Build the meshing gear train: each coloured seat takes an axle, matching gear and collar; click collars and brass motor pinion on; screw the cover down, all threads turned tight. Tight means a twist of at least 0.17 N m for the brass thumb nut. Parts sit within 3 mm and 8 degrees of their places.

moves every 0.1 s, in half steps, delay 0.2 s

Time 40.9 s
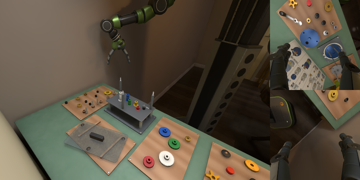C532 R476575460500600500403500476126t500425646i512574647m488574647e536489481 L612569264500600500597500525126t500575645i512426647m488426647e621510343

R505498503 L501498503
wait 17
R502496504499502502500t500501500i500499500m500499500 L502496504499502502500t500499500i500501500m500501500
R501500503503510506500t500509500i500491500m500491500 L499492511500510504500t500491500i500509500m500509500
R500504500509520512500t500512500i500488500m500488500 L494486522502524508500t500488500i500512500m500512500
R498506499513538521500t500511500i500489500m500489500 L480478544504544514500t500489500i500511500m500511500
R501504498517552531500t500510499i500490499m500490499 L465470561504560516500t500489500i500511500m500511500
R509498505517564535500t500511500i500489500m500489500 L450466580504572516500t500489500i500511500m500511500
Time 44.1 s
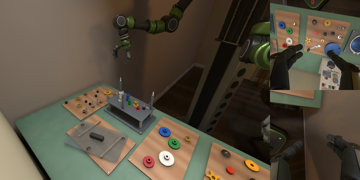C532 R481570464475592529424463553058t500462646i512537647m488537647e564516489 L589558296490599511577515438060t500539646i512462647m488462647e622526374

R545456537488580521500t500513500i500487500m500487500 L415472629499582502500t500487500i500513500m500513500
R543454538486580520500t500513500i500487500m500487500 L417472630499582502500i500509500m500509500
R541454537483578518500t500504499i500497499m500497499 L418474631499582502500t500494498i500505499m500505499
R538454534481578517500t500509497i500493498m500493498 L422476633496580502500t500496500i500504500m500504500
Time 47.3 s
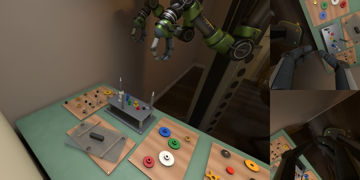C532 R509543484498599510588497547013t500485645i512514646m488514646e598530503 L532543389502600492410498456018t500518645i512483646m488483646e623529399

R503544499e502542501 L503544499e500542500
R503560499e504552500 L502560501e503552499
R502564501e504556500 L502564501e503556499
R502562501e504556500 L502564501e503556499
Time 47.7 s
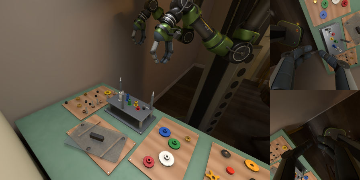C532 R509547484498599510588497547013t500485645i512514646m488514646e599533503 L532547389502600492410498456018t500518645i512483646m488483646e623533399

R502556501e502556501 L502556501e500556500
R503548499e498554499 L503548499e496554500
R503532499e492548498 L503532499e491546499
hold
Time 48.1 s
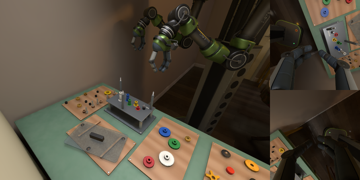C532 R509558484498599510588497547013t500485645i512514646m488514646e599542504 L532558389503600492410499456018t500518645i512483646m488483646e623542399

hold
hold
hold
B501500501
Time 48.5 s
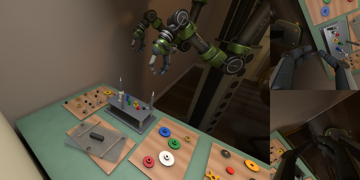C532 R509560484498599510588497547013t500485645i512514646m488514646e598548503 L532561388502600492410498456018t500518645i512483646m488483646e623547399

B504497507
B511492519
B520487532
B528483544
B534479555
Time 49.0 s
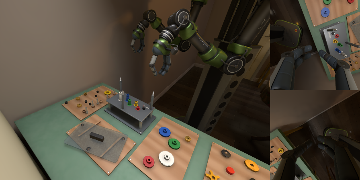C532 R506560480497599510587497550013t500485645i512514646m488514646e591548503 L533560385502600492412498453018t500518645i512483646m488483646e621547400

L495502501 B539476564
B543474570
B546473574
B548472577
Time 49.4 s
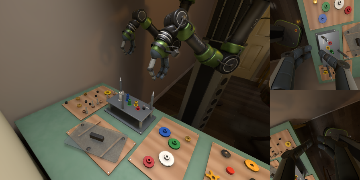C532 R488561464496599510578497562013t500485645i512514646m488514646e573548499 L529561375504600492420498441018t500518645i512483646m488483646e615547402

B548472578
B546473575
B543475570
B539477564
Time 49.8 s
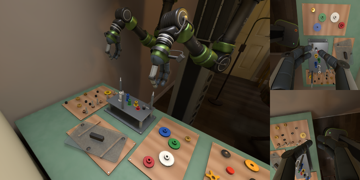C532 R466561431494599508560497580013t500485645i512514646m488514646e536548484 L527561354506600493437498422018t500518645i512483646m488483646e604547402

B534479555
B527483545
B519487533
B512492520
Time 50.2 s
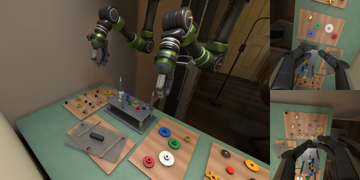C532 R455561404493599507545497589013t500485645i512514646m488514646e516548471 L530561340507600495452499412018t500518645i512483646m488483646e597547401

B505497508
hold
hold
hold
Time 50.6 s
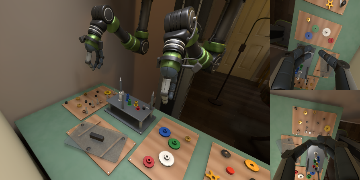C532 R454561396492599507540497591013t500485645i512514646m488514646e512548467 L531561336507600495457499410018t500518645i512483646m488483646e596547401

hold
hold
hold
hold
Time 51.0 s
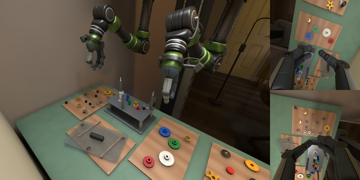C532 R454561396492599507540497591013t500485645i512514646m488514646e512548467 L532561336507600495457498410018t500518645i512483646m488483646e596547400

hold
R509508508500498500500 L500512493500498500500
R517524514498494499500 L492528482501494503500
R529548526498488496500 L484556463501488503500
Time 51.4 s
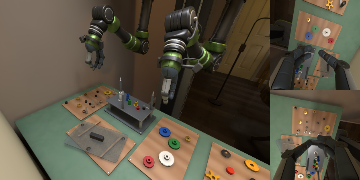C532 R454561396492599507540497591013t500485645i512514646m488514646e512548467 L531561336507600495457498410018t500518645i512483646m488483646e596547400

R539566536498482496500 L477578448502484504500
R550582545497476494500 L474598437501480505500
R556592551495472493500 L471606430503478506500
R560596553495468493500 L470610428502476508500
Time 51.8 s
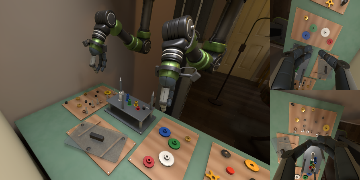C532 R458567399493600506535497594013t500485645i512514646m488514646e517548473 L529568331506600496462499408018t500518645i512483646m488483646e595547399

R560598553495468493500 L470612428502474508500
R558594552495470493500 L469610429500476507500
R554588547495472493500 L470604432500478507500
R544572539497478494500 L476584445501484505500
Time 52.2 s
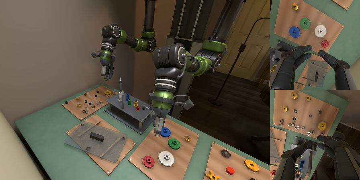C532 R468584408497600502517498599013t500485645i512514646m488514646e530547488 L524588318503600499476500403018t500518645i512483646m488483646e589545392

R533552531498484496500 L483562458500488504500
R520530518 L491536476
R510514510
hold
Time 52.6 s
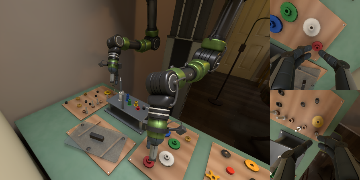C532 R474595414500600500506500600013t500485645i512514646m488514646e536546493 L520601310501600501484501401018t500518645i512483646m488483646e584543387

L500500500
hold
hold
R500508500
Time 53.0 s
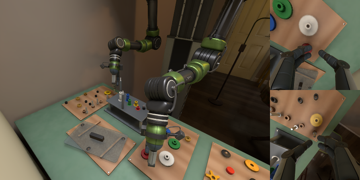C532 R475597415500600500504500600013t500485645i512514646m488514646e537545494 L519603308500600500485500401018t500518645i512483646m488483646e584543386

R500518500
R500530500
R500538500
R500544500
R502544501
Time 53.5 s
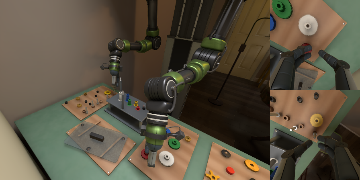C532 R475599415500600500504500600013t500485645i512514646m488514646e537546494 L519603308500600500485500401018t500518645i512483646m488483646e583542386

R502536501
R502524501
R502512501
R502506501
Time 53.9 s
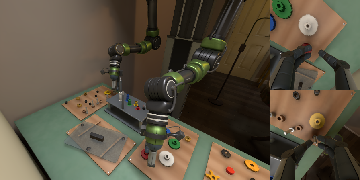C532 R475606414500600500504500600013t500485645i512514646m488514646e537546493 L519603308500600500485500401018t500518645i512483646m488483646e583542386

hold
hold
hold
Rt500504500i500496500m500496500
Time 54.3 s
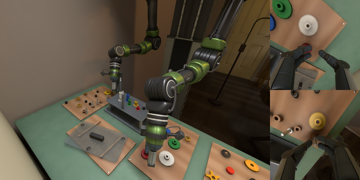C532 R475608414500600500504500600013t500485645i512514646m488514646e536546493 L519603308500600500485500401018t500518645i512483646m488483646e583542386

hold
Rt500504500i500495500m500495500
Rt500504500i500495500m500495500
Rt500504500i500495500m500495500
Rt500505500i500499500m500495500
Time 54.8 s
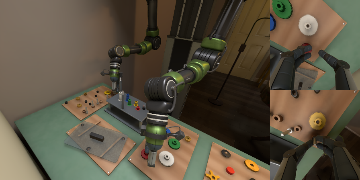C532 R475608414500600500504500600004t500489645i512510647m488510647e536546493 L519603308500600500485500401018t500518645i512483646m488483646e583542386

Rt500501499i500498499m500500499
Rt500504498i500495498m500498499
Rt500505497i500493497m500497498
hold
